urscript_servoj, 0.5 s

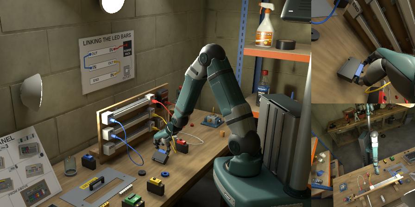R joints 64 26 131 -16 -18, 272 -422 52, -15 -13 -98, 65 -76 0, 25, tips 15 18 125, 15 73 125, 6 43 67. Torso joints 640. Base. Camera 581 1018 822, -17 -93 -33, -98 18 0
servoj([1.1131, 0.4575, 2.2836, -0.2723, -0.3215])
rq_move(188)
set_thumb([0.015, 0.018, 0.125])
set_index([0.015, 0.073, 0.125])
set_middle([0.006, 0.043, 0.067])
set_torso([0.640])
set_base([0.000, 0.000, 0.0000])

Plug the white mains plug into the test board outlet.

servoj([1.0601, 0.4114, 2.3107, -0.2677, -0.3993])
rq_move(226)
set_thumb([0.015, 0.023, 0.123])
set_index([0.016, 0.069, 0.124])
